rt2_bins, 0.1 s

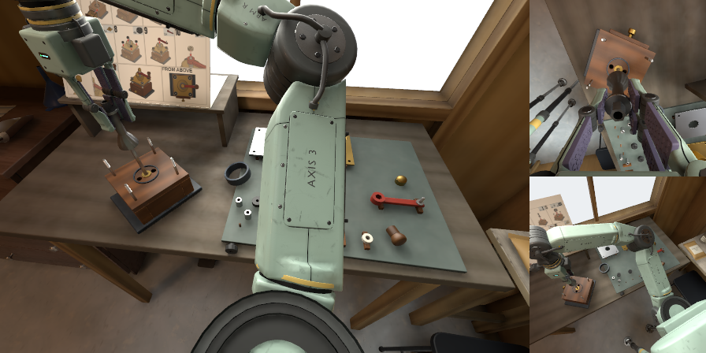R 562 335 240, 0 -1 -100, 97 -24 0, 26. Base. Camera 234 10 486, 66 9 -75, 13 -99 0

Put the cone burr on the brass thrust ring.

0 128 128 121 128 128 128 254 128 128 128
